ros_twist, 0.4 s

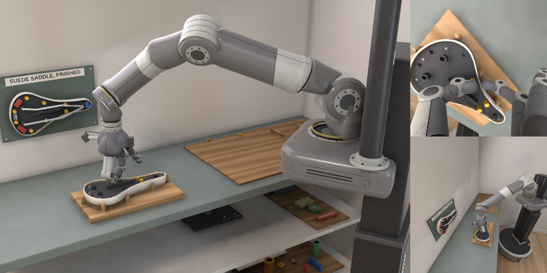R 707 121 55, 2 -4 -100, 23 -97 5, 7, tips 0 -14 151, 30 122 159, 0 16 160, -30 123 159. Base. Camera -240 1350 803, 42 -83 -37, -89 -45 -1

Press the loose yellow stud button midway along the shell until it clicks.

twist: {linear: {x: 0.001, y: -0.002, z: 0.031}, angular: {x: 0.00, y: 0.00, z: 0.00}}
gripper: {position: 0.016}
thumb: {thumb_x: 0.000, thumb_y: -0.010, thumb_z: 0.008}
index: {index_x: 0.000, index_y: 0.004, index_z: -0.004}
middle: {middle_x: 0.000, middle_y: 0.000, middle_z: 0.000}
ring: {ring_x: 0.000, ring_y: 0.000, ring_z: 0.000}
cmd_vel: {linear: {x: 0.000, y: 0.000}, angular: {z: 0.000}}
